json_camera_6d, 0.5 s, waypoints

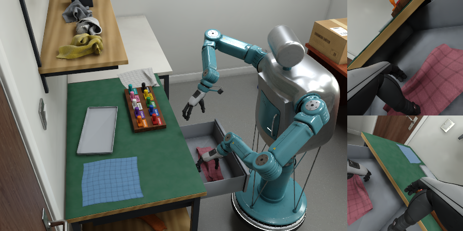R 114 -7 1703, 3 78 63, -85 36 -40, 92, tips 15 -7 124, 21 100 126, 4 101 126. L 178 273 1673, -2 79 61, 99 -7 11, 74, tips 15 -1 125, 21 -91 125, 4 -91 125. Base. Camera 1901, 1 -79 -61
{"right": {"position": [0.114, -0.007, 1.703], "rotation": [0.532, 0.516, -0.671, -0.846, 0.356, -0.397], "gripper": 0.092, "thumb": [0.015, -0.007, 0.124], "index": [0.021, 0.100, 0.126], "middle": [0.004, 0.101, 0.126]}, "left": {"position": [0.178, 0.273, 1.673], "rotation": [-0.130, -0.608, 0.784, 0.991, -0.066, 0.113], "gripper": 0.074, "thumb": [0.015, -0.001, 0.125], "index": [0.021, -0.091, 0.125], "middle": [0.004, -0.091, 0.125]}, "base": [0.000, 0.000, 0.000]}

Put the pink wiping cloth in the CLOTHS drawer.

{"right": {"position": [0.114, -0.007, 1.703], "rotation": [0.532, 0.516, -0.671, -0.846, 0.356, -0.397], "gripper": 0.092, "thumb": [0.015, -0.007, 0.124], "index": [0.021, 0.100, 0.126], "middle": [0.004, 0.101, 0.126]}, "left": {"position": [0.179, 0.274, 1.672], "rotation": [-0.131, -0.605, 0.786, 0.988, -0.011, 0.156], "gripper": 0.073, "thumb": [0.016, -0.004, 0.124], "index": [0.021, -0.091, 0.125], "middle": [0.004, -0.091, 0.125]}, "base": [0.000, 0.000, 0.000]}
